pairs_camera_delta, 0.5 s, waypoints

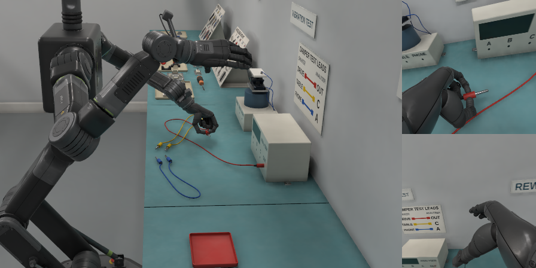R 71 -192 1392, 41 32 85, 90 -27 -33, 96, tips 15 -12 123, 21 106 124, 4 106 125, -13 107 122, -28 104 102. L 25 4 2068, 14 99 -2, -93 12 -35, 1, tips 17 -34 107, 20 -57 108, 6 -44 65, -10 -40 58, -21 -40 53. Base. Camera 823, 2 -93 -37

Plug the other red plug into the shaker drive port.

R: position x=-1 y=+0 z=+1 rotation rx=-0.1 ry=+0.1 rz=+0.1 | L: position x=+0 y=-17 z=-7 rotation rx=-0.1 ry=-0.1 rz=+0.0 grip=-1 thumb thumb_x=+1 thumb_y=-9 thumb_z=-4 index index_x=+1 index_y=+9 index_z=-5 middle middle_x=+0 middle_y=-1 middle_z=-2 ring ring_x=+0 ring_y=-1 ring_z=-2 little little_x=+0 little_y=-1 little_z=-1 | base forward=+0 left=+0 turn_left=+0.0
